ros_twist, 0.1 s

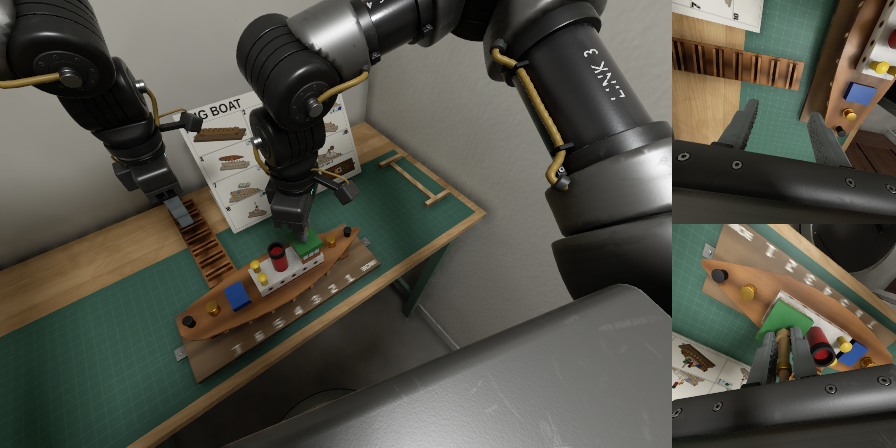R 432 -70 185, 1 1 -100, -87 49 0, 17. L 531 130 216, -1 0 -100, -96 -26 1, 57. Base. Camera 122 -25 599, 58 -20 -79, -33 -94 0

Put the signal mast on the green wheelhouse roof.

right_twist: {linear: {x: 0.000, y: 0.000, z: 0.000}, angular: {x: 0.00, y: 0.00, z: 0.00}}
right_gripper: {position: 0.000}
left_twist: {linear: {x: 0.000, y: 0.000, z: 0.000}, angular: {x: 0.00, y: 0.00, z: 0.00}}
left_gripper: {position: 0.057}
cmd_vel: {linear: {x: 0.000, y: 0.000}, angular: {z: 0.00}}
